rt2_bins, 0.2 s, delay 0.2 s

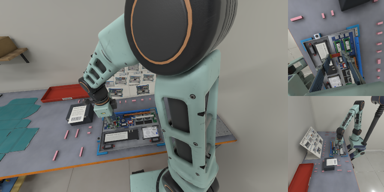R 347 241 871, 2 -8 -100, 100 1 2, 45. Base. Camera 1 123 1383, 71 -10 -69, -14 -99 0

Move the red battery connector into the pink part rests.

0 132 157 127 133 126 128 192 128 128 128
